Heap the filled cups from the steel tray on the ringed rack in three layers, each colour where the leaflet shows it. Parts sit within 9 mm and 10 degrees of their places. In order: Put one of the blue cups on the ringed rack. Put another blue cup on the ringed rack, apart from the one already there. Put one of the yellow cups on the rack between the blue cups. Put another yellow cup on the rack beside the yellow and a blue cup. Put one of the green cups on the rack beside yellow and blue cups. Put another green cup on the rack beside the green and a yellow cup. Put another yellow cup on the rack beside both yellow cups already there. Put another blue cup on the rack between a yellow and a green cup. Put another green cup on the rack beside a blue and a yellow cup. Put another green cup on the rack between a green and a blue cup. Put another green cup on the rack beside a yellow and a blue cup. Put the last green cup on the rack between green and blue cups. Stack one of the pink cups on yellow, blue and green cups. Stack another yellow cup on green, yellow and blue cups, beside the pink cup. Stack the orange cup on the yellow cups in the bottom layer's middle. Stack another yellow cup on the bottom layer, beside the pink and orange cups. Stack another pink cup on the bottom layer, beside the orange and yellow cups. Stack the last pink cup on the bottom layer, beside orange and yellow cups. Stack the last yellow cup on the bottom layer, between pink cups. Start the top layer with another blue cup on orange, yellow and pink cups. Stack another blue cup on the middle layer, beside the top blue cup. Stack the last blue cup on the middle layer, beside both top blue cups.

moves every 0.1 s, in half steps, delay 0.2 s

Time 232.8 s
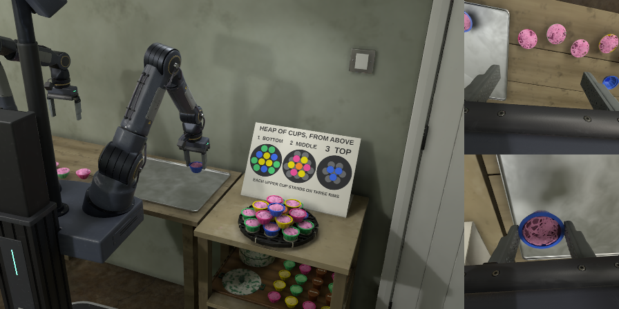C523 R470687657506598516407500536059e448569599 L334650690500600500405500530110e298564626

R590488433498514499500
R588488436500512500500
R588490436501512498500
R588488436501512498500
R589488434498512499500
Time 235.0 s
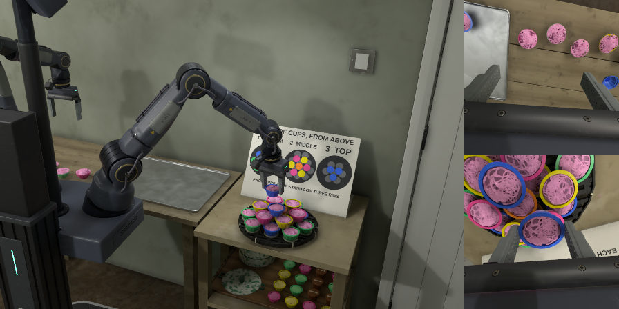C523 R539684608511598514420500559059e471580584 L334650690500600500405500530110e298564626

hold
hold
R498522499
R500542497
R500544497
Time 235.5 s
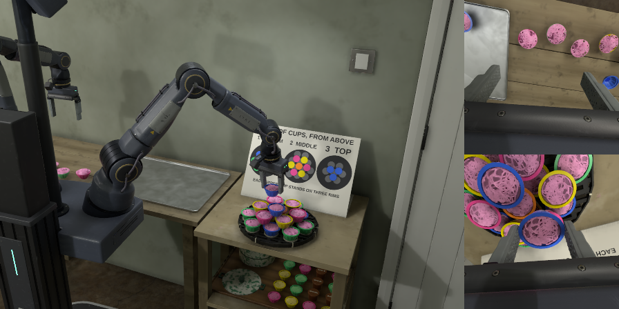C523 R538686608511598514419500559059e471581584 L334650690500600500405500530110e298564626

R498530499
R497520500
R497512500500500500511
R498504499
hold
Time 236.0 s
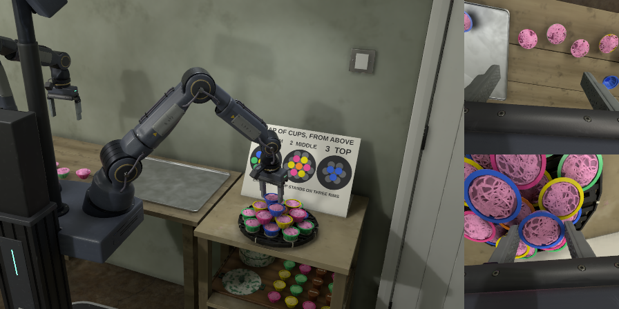C523 R538694608511598514419500559059e475584586 L334650690500600500405500530110e298564626

hold
hold
hold
R497480497
R494462500500500500508
R482448508
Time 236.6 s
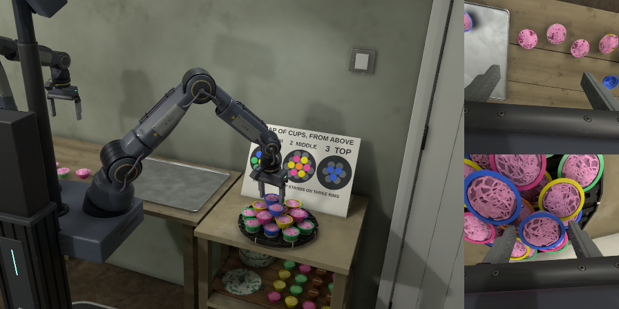C523 R538694608510599514420500559070e475585586 L334650690500600500405500530110e298564626

R463446521500498500500
R436458537500494500500
R413476551500492500500
R400494556500492500500
R398504557500492500500
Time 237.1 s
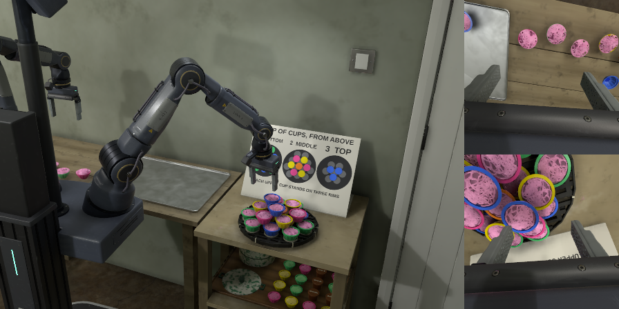C523 R528683614510598514418500557078e467577584 L334650690500600500405500530110e298564626

R399508552500490500500
R396510552502488501500
R394510551502488501500
R394508551500488500500
R394508548500488500500
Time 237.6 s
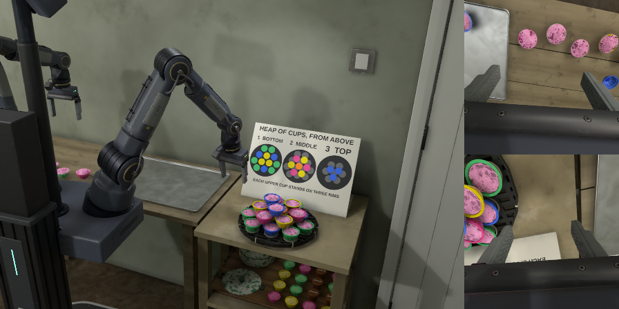C523 R502684628509598515413500550078e457570584 L334650690500600500405500530110e298564626

R393510547500486500500
R392510544500486503500
R394510543500486503500e470494532
R392510541500486500500
R394508540500486500500
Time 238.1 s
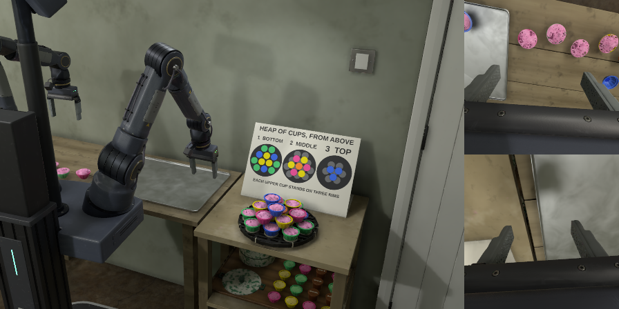C523 R471688642506599516407500538078e448567590 L334650690500600500405500530110e298564626

R392508539502486501500
R392510536502486501500
R389510536500486500500
R390510532500486500500
R387510532502488501500
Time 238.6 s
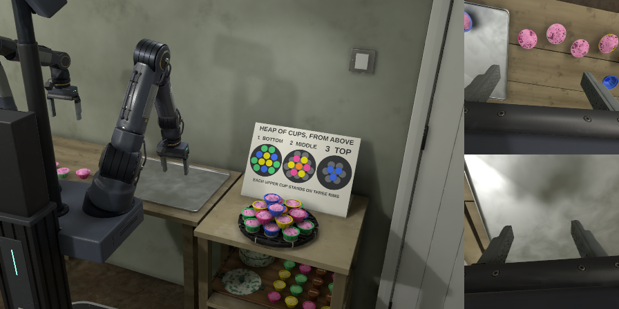C523 R445690652505598517404500527078e439566599 L334650690500600500405500530110e298564626

R391508530502488501500
R390508529500488500500
R387510526500488500500
R388514525502490501500
R390518523502492501500
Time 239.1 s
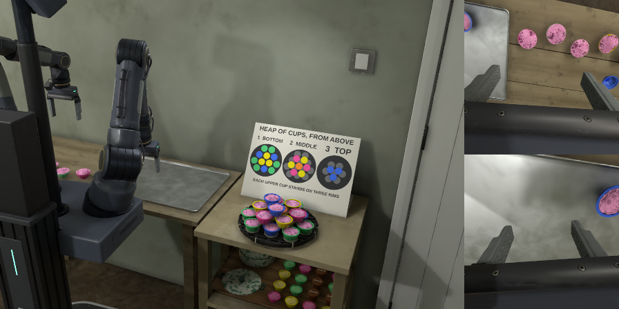C523 R413693661503598517401501515078e418568612 L333650690500600500405500530110e298564626

R404522519500494503500
R419524514499494502500
R447526509
R469526505502498501500
R486518501
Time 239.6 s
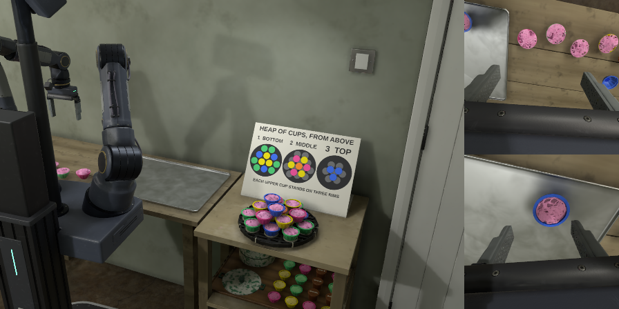C523 R389699666502599517400501509078e402574619 L333650690500600500405500530110e298564626

hold
hold
hold
hold
hold
R503500497
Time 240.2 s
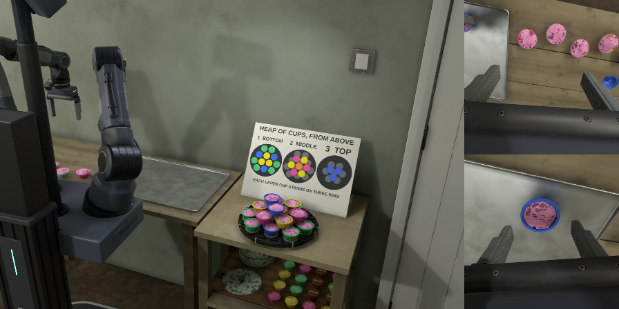C523 R387702666501598517400500509078e400575621 L333650690500600500405500530110e298564626

hold
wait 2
R503520497
R503542497
R503544497
R501530498
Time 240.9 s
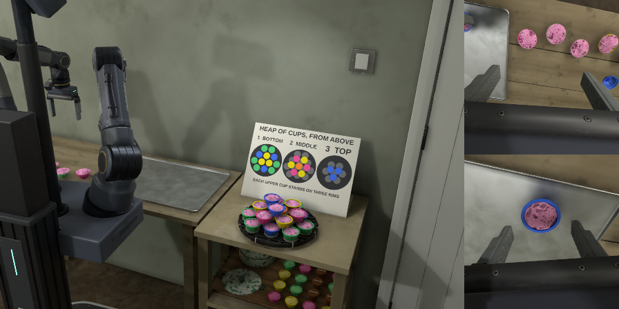C523 R387703666501598517400500509078e399576622 L333650690500600500405500530110e298564626

R501516498
hold
hold
R501498498500500500478
hold
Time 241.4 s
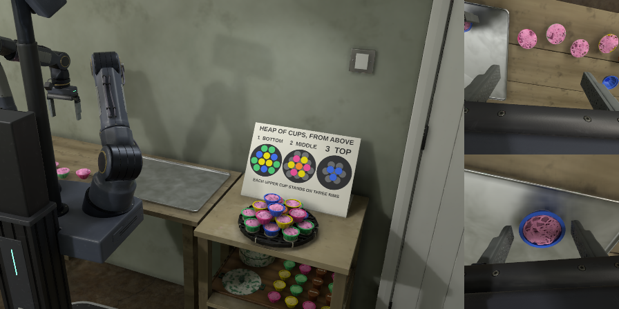C523 R388711666501598517400500509078e396581627 L333650690500600500405500530110e298564626

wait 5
R500498497500500500496
hold
hold
hold
R501484498
